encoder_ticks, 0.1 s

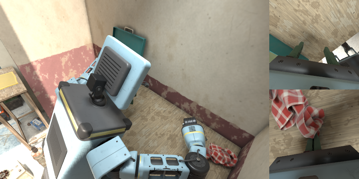R joints 118 41 -104 85 -113 90 -53, 592 -360 17, 9 -46 -88, -98 -18 -1, 3. L joints 140 31 -90 118 110 -91 37, 395 95 207, 0 0 -100, -77 -63 0, 71. Torso joints 368. Base. Camera -10 -488 924, 43 61 -66, 83 -56 2
3391,2518,862,3019,760,3076,1446,3,3636,2403,1022,3395,3299,1012,2465,71,368,0,0,2048

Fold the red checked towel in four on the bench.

3398,2520,867,3026,771,3086,1444,0,3637,2409,1026,3401,3295,1015,2461,71,368,0,0,2048
